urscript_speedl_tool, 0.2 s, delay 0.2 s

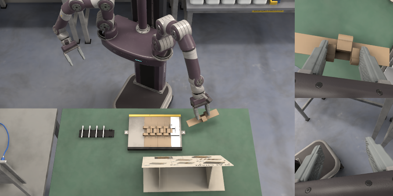R -476 1743 1322, 44 64 -63, -82 0 -58, 77. L 275 1683 892, 21 85 -48, -92 1 -40, 57. Base. Camera 1775, -2 86 51, 100 2 0

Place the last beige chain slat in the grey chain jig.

speedl(in_tool([0.001, 0.001, 0.002, 0.00, 0.00, 0.00]), a=5) # right
rq_move(47) # right
speedl(in_tool([-0.069, 0.211, -0.040, 0.35, -0.14, -0.61]), a=5) # left
rq_move(134) # left
set_base([0.000, 0.000, 0.00])
